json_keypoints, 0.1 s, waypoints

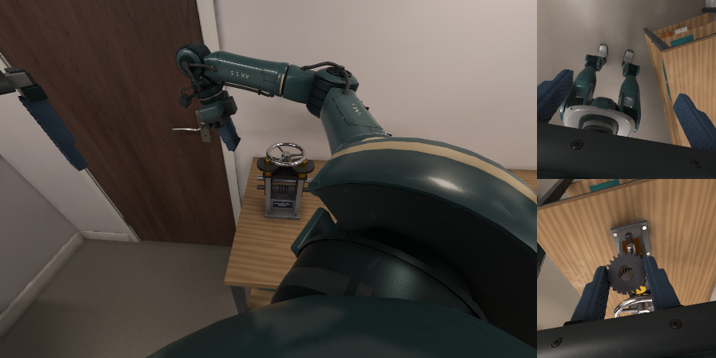R 452 -415 272, -25 -15 -96, 52 -85 0, 38. L 351 -32 445, 0 0 -100, 0 -100 0, 110. Base. Head -54 41. Camera 78 -68 571, 44 -61 -66, -81 -58 0
{"right": {"points": [481.2, -397.5, 386.5, 436.6, -390.4, 271.6, 466.8, -440.2, 271.6]}, "left": {"points": [350.8, -31.8, 564.7, 350.9, -96.9, 444.7, 350.8, 33.1, 444.6]}, "base": [0.0, 0.0, 0.000], "head": [-0.947, 0.722]}

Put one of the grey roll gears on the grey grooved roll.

{"right": {"points": [490.3, -391.8, 348.6, 439.1, -397.6, 238.1, 461.2, -434.1, 238.0]}, "left": {"points": [350.8, -31.8, 564.4, 350.9, -96.9, 444.5, 350.8, 33.1, 444.4]}, "base": [-0.5, -0.4, 0.000], "head": [-0.935, 0.713]}
